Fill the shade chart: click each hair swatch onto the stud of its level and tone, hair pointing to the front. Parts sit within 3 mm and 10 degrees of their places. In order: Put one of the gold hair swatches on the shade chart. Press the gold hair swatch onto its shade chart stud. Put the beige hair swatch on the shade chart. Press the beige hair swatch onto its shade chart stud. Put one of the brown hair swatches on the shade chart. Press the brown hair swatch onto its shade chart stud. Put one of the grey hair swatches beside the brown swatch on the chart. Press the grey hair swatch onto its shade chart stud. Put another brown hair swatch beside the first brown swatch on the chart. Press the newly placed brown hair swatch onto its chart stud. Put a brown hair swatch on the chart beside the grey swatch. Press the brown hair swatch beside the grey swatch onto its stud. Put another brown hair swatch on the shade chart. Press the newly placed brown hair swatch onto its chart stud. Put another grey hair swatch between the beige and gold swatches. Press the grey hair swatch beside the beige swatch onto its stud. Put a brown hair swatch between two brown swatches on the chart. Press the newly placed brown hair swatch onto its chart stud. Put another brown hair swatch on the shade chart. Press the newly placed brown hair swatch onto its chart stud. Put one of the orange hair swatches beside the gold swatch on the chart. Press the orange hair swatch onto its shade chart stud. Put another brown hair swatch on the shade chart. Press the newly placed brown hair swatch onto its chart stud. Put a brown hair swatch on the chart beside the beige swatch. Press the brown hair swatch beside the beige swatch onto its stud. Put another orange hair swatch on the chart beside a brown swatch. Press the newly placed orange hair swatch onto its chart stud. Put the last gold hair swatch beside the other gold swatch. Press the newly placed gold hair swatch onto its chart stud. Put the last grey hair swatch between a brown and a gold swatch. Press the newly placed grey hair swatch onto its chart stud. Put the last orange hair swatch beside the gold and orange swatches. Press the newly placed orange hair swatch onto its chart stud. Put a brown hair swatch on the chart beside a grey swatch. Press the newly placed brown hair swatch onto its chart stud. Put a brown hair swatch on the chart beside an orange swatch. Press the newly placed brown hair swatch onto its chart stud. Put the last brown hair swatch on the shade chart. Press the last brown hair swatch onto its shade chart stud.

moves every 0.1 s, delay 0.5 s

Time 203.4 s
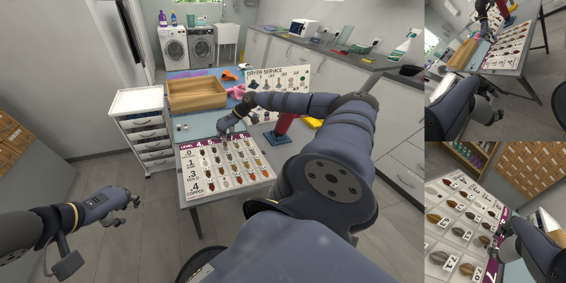C546 R518625375499600500403499478009t515530624i516565625m507544563r490543556l478542551e598555334 L442610286502600505451505413018t515477624i515430625m506456575r490460566l478461559e376554204 E457546

R500503499500503500500
R500505498500505501500
R501506498t502512497m500501499
R500505499t502509497i501492498
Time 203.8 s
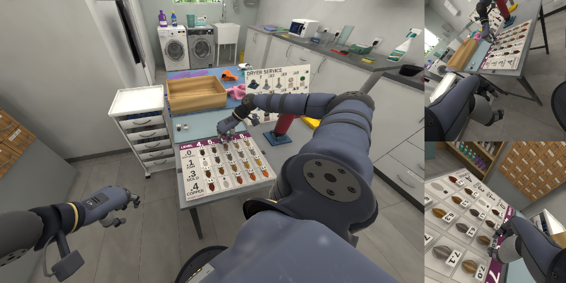C546 R519628375500600500403500474009t515530624i516565625m507544563r490543556l478542551e597555335 L442610286502600505451505413018t515477624i515430625m506456575r490460566l478461559e376554204 E457546

R500504500t500503499i500497499m499500500
R500503500t500499500i500501500m500499501
Rt499498500i500502500
Rt500497500i500503500
